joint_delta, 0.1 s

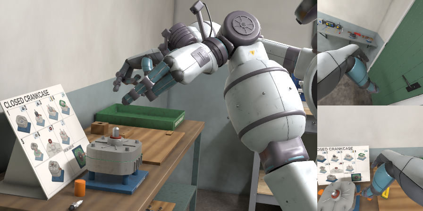R joints 127 53 -92 120 59 -66 104, 741 -93 1133, 16 47 -87, 95 -33 0, 61, tips 22 3 153, 21 113 155, 8 54 93. L joints 37 56 33 139 26 -115 109, 532 589 1230, 79 5 -61, 9 -100 4, 68, tips 21 2 153, 21 -118 155, 9 -54 93. Torso joints 436. Base. Camera 272 1553 1380, 21 -96 -17, -97 -23 7

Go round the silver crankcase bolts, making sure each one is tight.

done
